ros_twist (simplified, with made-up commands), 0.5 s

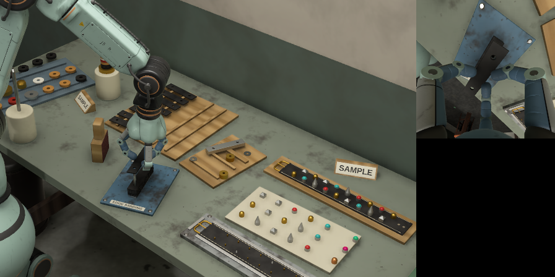R 228 -282 84, -4 11 -99, 35 -93 -12, 24, tips 0 -25 133, 14 10 131, -15 10 131. Base. Camera -756 -1235 1133, 65 49 -58, 62 -78 2

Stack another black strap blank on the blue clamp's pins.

twist: {linear: {x: -0.001, y: 0.002, z: -0.083}, angular: {x: 0.00, y: 0.00, z: 0.00}}
gripper: {position: 0.024}
thumb: {thumb_x: 0.000, thumb_y: -0.009, thumb_z: 0.003}
index: {index_x: 0.011, index_y: 0.006, index_z: 0.004}
middle: {middle_x: -0.010, middle_y: 0.007, middle_z: 0.003}
cmd_vel: {linear: {x: 0.000, y: 0.000}, angular: {z: 0.000}}
